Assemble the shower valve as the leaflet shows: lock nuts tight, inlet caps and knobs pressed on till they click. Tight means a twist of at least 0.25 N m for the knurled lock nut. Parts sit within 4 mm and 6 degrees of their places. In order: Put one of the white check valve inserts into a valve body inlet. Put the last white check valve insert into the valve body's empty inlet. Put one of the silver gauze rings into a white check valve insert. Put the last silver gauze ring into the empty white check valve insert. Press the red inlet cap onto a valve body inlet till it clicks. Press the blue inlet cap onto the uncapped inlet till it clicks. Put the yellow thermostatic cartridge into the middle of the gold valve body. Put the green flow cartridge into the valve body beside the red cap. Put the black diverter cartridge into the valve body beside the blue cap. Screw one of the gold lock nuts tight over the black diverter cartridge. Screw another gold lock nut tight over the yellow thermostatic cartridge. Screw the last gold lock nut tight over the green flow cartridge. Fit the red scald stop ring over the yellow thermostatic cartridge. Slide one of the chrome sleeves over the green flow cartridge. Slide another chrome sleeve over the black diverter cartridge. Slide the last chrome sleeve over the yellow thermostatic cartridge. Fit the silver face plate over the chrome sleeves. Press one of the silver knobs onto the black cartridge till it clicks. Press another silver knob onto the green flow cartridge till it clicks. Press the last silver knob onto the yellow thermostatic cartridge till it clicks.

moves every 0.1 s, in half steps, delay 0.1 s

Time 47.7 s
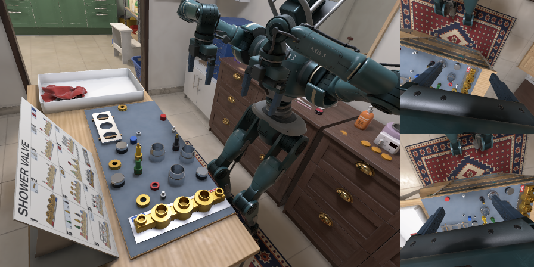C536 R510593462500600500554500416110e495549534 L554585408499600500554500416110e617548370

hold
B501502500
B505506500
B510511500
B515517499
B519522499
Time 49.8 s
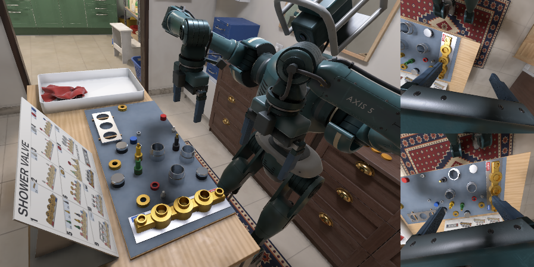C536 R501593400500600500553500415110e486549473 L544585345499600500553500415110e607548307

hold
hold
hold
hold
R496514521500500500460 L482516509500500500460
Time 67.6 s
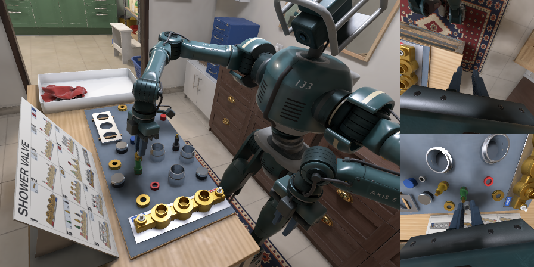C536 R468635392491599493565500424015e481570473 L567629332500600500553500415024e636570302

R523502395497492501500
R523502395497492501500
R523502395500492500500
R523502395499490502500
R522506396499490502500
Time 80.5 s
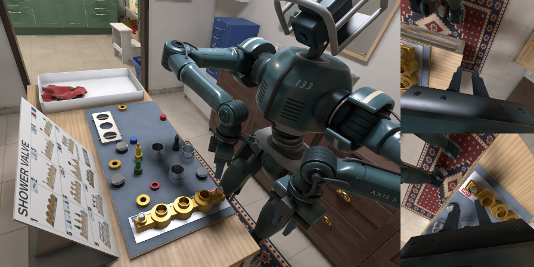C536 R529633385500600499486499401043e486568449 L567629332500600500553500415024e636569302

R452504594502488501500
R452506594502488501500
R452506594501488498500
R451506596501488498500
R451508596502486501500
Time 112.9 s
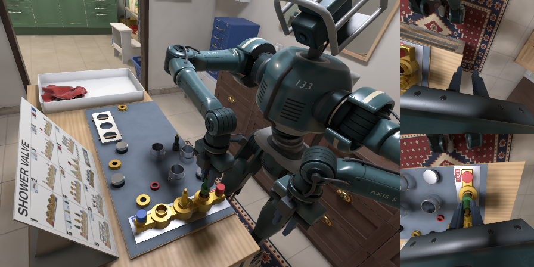C536 R521634368500600500562501422015e492570436 L566629332500600500553500415024e636569302

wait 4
R501504498
R502508496
R502514496
R501520498
R500528500
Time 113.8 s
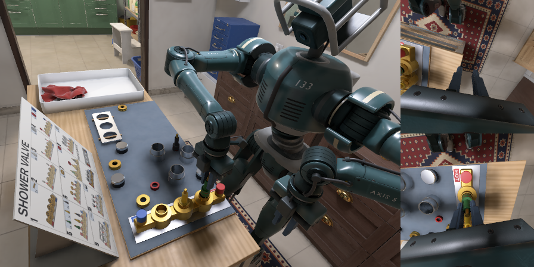C536 R522636367499600500562501422015e492571435 L567629332500600500553500415024e636569302

R500534500
R500530500
R500520500
hold
hold
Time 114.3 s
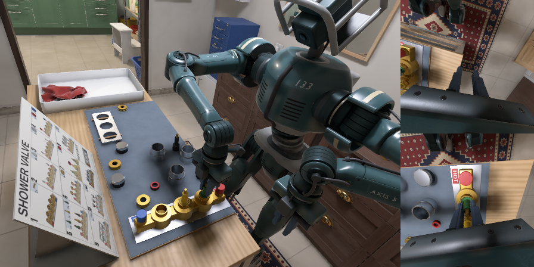C536 R522642367500600500562500422015e492574435 L567629332500600500553500415024e636569302

hold
R500502500500500500515
R500500500
R500498500
R500492500
R500474500
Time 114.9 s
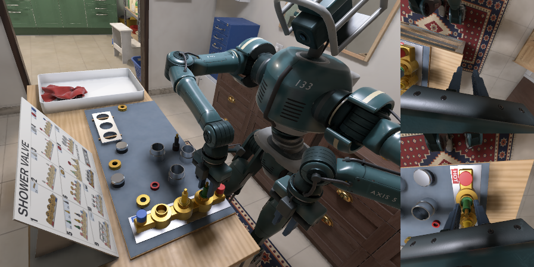C536 R522642367500600500562500422030e492574435 L567629332500600500553500415024e636569302

R499454502
R498436508
R494430517
R487442534e485460537
R481460551
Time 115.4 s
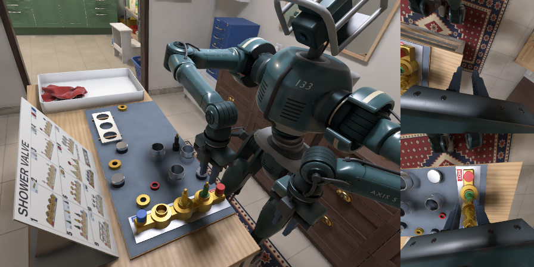C536 R521628370499600500562500422030e491568437 L567629332500600500553500415024e636569302

R473480569501500498500
R467496582
R462508591
R462514595
R461514597
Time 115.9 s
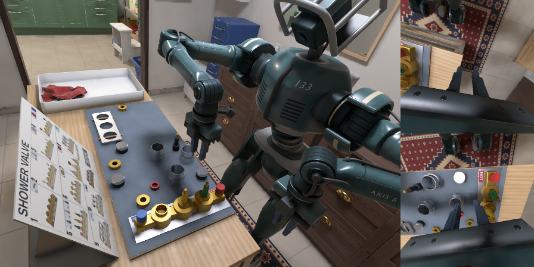C536 R512625393500600500562500422030e483565462 L566629332500600500553500415024e636569302

R460514599
R461514597
R462514595e507506605
R462514595
R463516594
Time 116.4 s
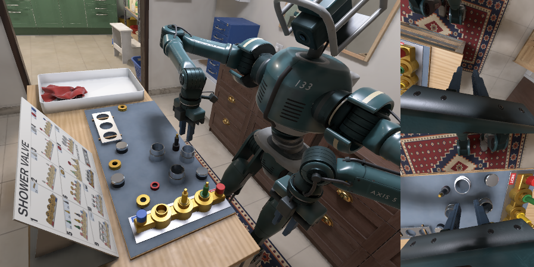C536 R502629419500600500562500422030e483568491 L566629332500600500553500415024e636569302

R469524578
R477530558
R487530534
R494524515
R497514505500500500500
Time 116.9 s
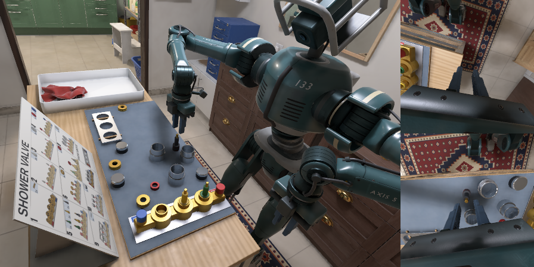C536 R496636433500600500562500422030e488572506 L567629332500600500553500415024e636569302

hold
hold
hold
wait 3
R499520497
R497542496
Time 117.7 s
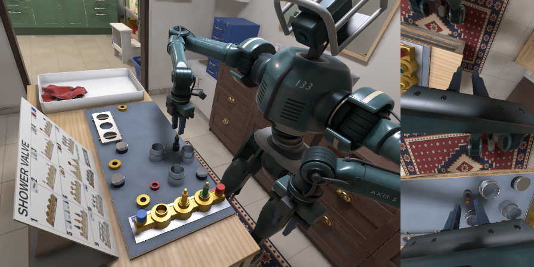C536 R496637433500600500562500422030e488572506 L567629332500600500553500415024e636569302

R498552499
R500550500
R500538500e496506494
R500524500500500500478e498502495
R498510499
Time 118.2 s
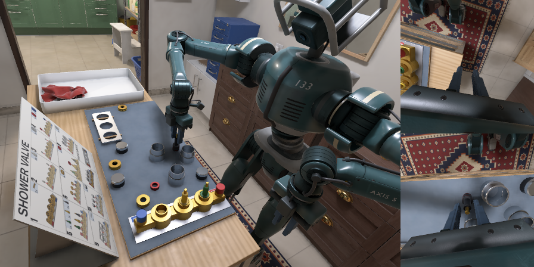C536 R496648433500600500563500422030e487576505 L567629332500600500553500415024e636569302

R500504500
R500502500
hold
hold
R500476500
R500450496
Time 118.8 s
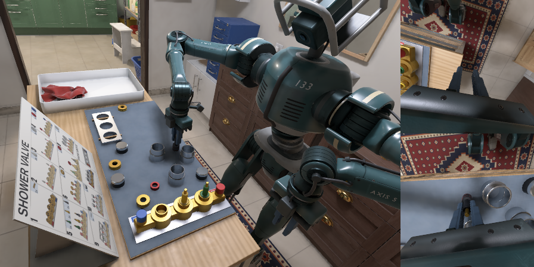C536 R496650432500600500563500422015e487577504 L567629332500600500553500415024e636569302

R499432484
R499430470
R496442446
R495462426
R495480410e479480406
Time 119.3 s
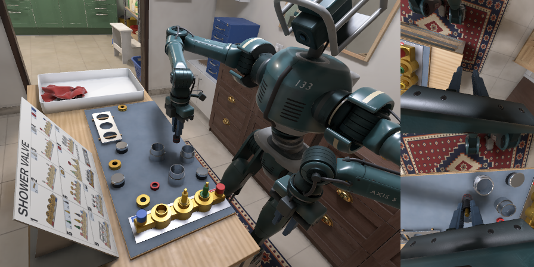C536 R495633424500600500562500422015e484570495 L567629332500600500553500415024e636569302

R494490398e482488399
R492494393e489494393
R493496391
R493494391
R493494391
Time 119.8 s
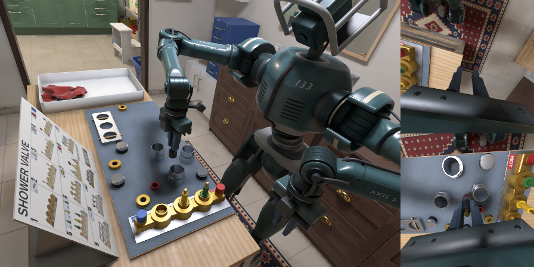C536 R494631399501600501562500422015e482568472 L566629332500600500553500415024e636569302

R494496389
R493496391
R491496390
R490498392
R492504402496500503500
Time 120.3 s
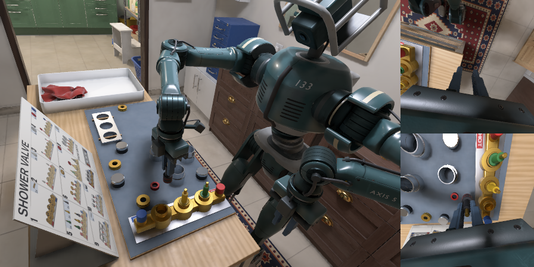C536 R492630370501600501562500422015e488570444 L566629332500600500553500415024e636569302

R495510419
R495518448
R496520473
R496514491
hold
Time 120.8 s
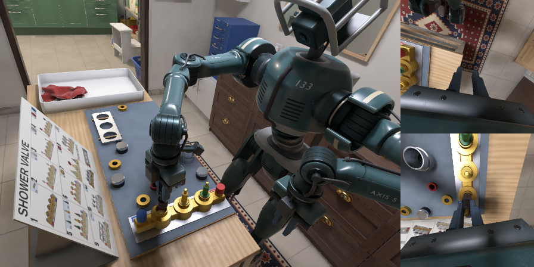C536 R491633352500600500562500422015e498573426 L567629332500600500553500415024e636569302

hold
hold
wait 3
R498504499
R498510499
R500516500
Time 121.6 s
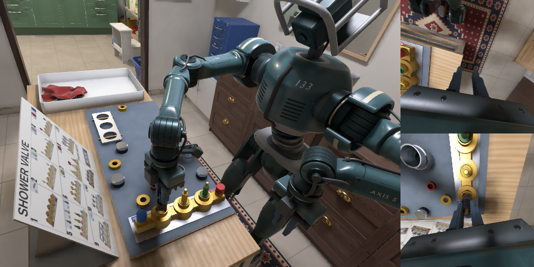C536 R490634352500600500562500422015e498573426 L567629332500600500553500415024e636569302

R500520500
R500528500
R500534500
R500530500
R498520499
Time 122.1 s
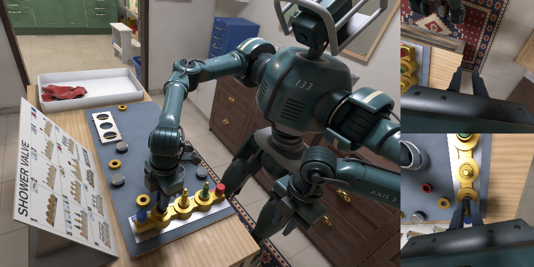C536 R490641352500600500562500422015e499577426 L566629332500600500553500415024e636569302

hold
hold
hold
R500502500500500500515
R500500500
hold
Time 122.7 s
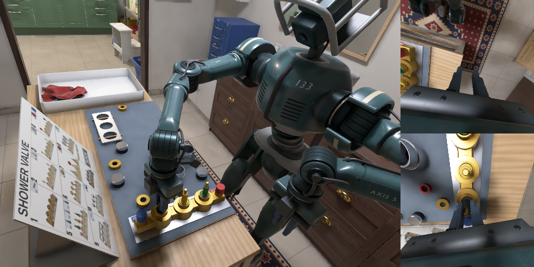C536 R490643352500600500562500422018e499578425 L567629332500600500553500415024e636569302

R500494500500500500529
R500474500
R499452502
R491438509
R483436520
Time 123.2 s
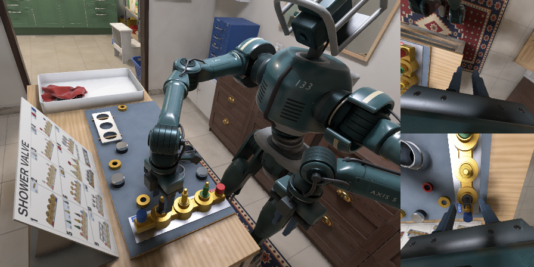C536 R490637352500600500562500422056e498575426 L566629332500600500553500415024e636569302

R469452534500502500500
R457476548
R444500561501506498500
R435512570501508498500
R429522576500508500500
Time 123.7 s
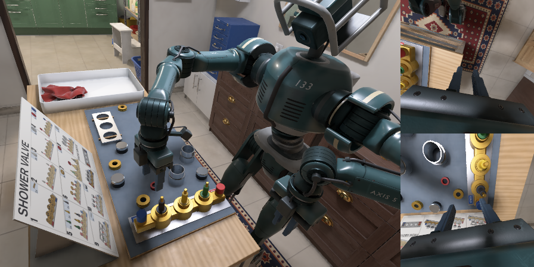C536 R481628362500600500561500420056e492570436 L567629332500600500553500415024e636569302

R429524578500508500500
R430524579500508500500
R429522578502508501500e481504560
R429524576502508501500e485504555
R429524576500508500500
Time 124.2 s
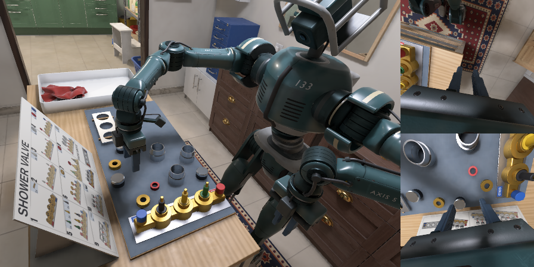C536 R462634383500600500555500416056e484573454 L567629332500600500553500415024e636569302

R434530572500506500500
R440538564500506500500
R456546547500506500500
R470550532500506500500
R486544515
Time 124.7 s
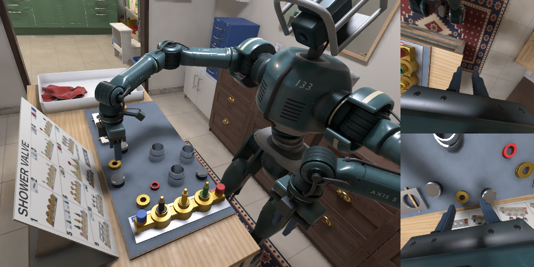C536 R446643401500600500549500413056e482577465 L566629332500600500553500415024e636569302

R495530506
R500514500
R500504500
hold
hold
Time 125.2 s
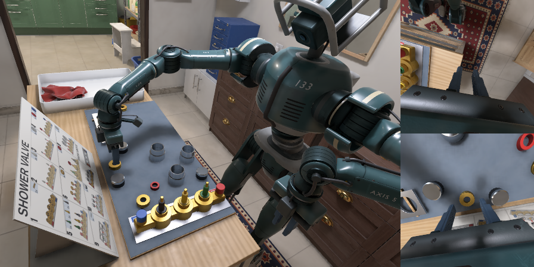C536 R444650403500600500548500412056e482580466 L567629332500600500553500415024e636569302

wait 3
R500516500
R500532500
R502540501
R500536500
R500528500
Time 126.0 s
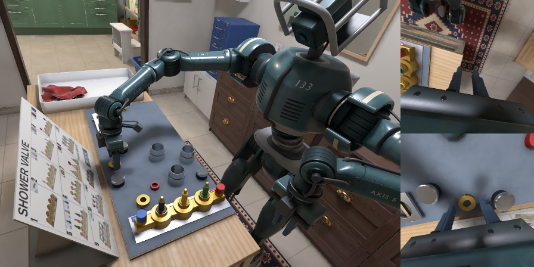C536 R445656403500600500548500412056e482583465 L566629332500600500553500415024e636569302

R498518499500502500474
R500510500
hold
hold
R500500500
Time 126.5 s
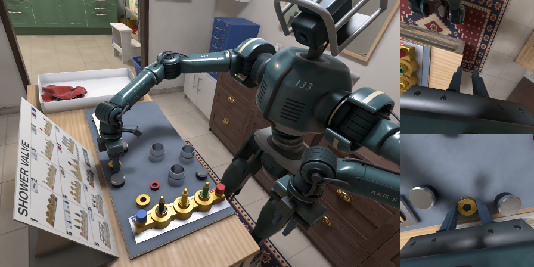C536 R444660403500600500547500412041e483585464 L567629332500600500553500415024e636569302

hold
hold
R500478500500496500500
R501452498500492500500
R505428496499490502500
R512420490500488500500
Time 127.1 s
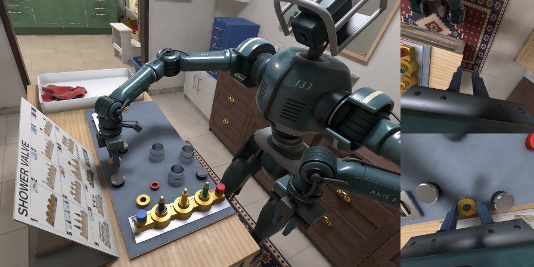C536 R445653403500600500551500414041e482583465 L566629332500600500553500415024e636569302

R524426476500486500500
R534438461500484500500
R547456448500484500500
R559468438501484498500
R565476430501482498500
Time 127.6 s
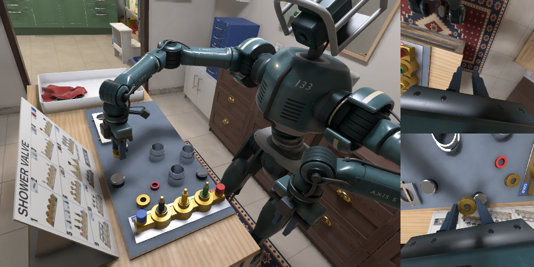C536 R453637393500600500562500421041e482575463 L567629332500600500553500415024e636569302

R568478425500482500500e514480442
R568480425500482500500e518482439
R570480426500482500500
R570480426500482500500
R570480426500482500500
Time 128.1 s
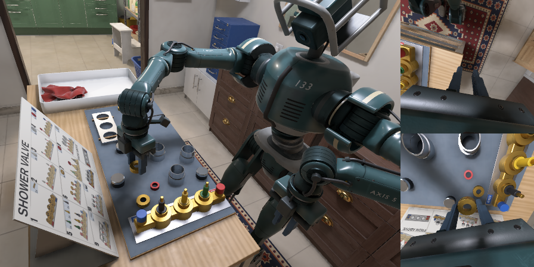C536 R471631373500600500574500433041e486571448 L566629332500600500553500415024e636569302

R568480425500480500500
R567484426499482502500
R557500437499484502500
R546514450500488500500
R527524469498492499500
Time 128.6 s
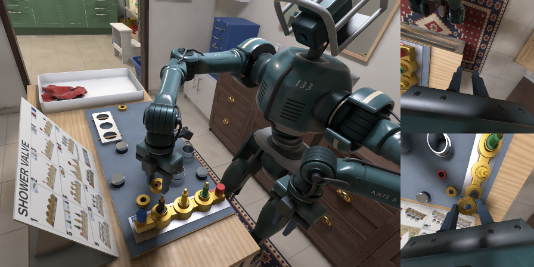C536 R488629355500600501584501446041e496570430 L567629332500600500553500415024e636569302

R511524488
R501514498
R500504500500500500500
hold
hold
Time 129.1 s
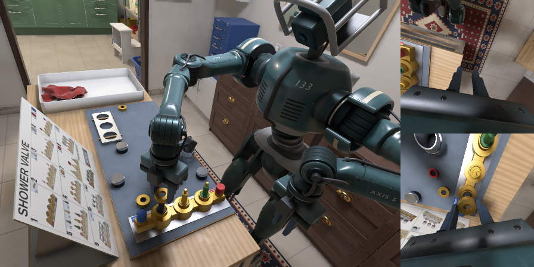C536 R491633352500600500585500448041e498573426 L566629332500600500553500415024e636569302

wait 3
R500508500
R500518500
R500526500
R500526500
R500526500
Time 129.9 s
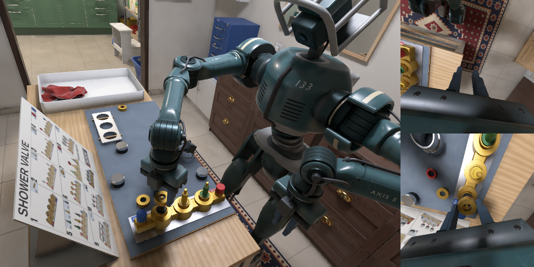C536 R491637352500600500585500448041e498575426 L566629332500600500553500415024e636569302

R500528500
R500532500
R500534500
R500528500
R501518498
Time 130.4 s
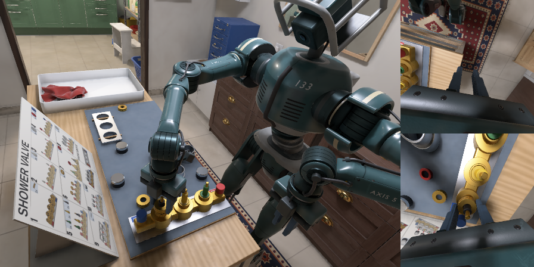C536 R490645352500600500585500448041e499579426 L566629332500600500553500415024e636569302

R500508500
R500504500
hold
hold
R500504500500544500500
R500504500500586500500
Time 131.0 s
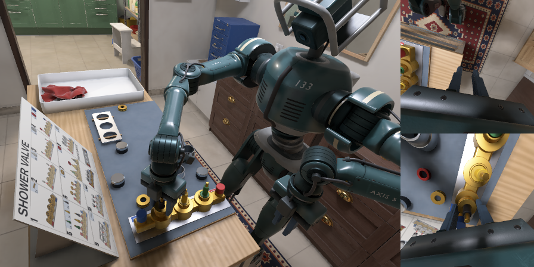C536 R491646352500600500584500445041e499580425 L567629332500600500553500415024e636569302

R500504500501604498500
R500504500501608498500
R500504500500608500500
R500504500500608500500
R499504502500608500500
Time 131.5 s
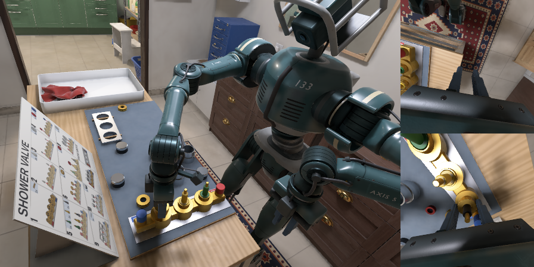C536 R491646352500600500504500400041e499580425 L567629332500600500553500415024e636569302

R499504502498608499500
R499504502498608499500
R499504502500608500500
R499504502500608500500
R499504502500606500500
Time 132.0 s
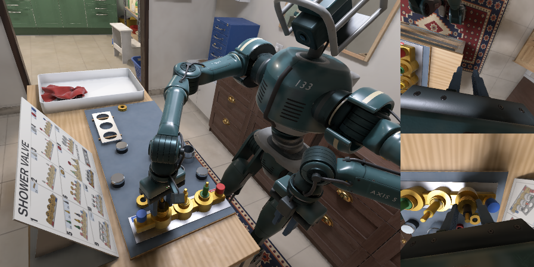C536 R491646352500600500414500449041e499579425 L567629332500600500553500415024e636569302

R499504502500608500500
R499504502500608500500
R501504503501608498500
R501504503501608498500
R502504501501608498500
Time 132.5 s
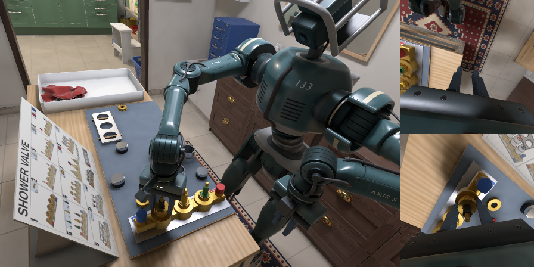C536 R491646352500600500406500534041e499579426 L567629332500600500553500415024e636569302

R502504501500606500500
R502504501500606500500
R500504500499608497500
R500504500499608497500
R500504500498608499500
